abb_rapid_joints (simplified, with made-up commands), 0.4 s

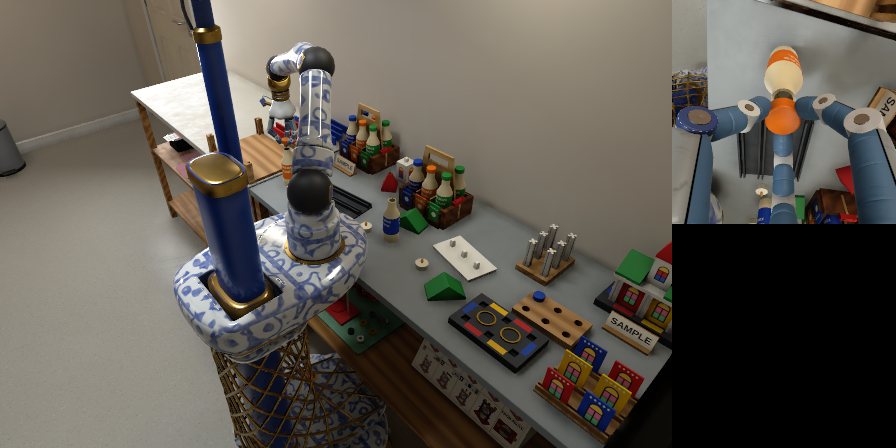R joints -43 45 36 76 -27 67 97, 297 498 184, 0 0 -100, 96 -28 0, 23, tips 0 -20 146, 16 9 146, -17 9 146. Torso joints 592. Base. Camera -468 -823 947, 47 64 -60, 79 -61 -4
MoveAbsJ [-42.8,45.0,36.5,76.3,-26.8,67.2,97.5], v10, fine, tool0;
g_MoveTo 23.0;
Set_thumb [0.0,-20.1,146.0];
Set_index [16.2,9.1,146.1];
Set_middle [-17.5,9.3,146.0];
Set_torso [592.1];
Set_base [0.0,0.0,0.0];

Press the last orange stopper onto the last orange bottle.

MoveAbsJ [-42.9,45.4,36.2,76.7,-27.0,66.4,97.6], v20, fine, tool0;
g_MoveTo 34.2;
Set_thumb [0.0,17.1,118.9];
Set_index [-25.0,-16.0,104.0];
Set_middle [24.7,-14.8,104.9];
Set_base [0.1,0.1,0.0];
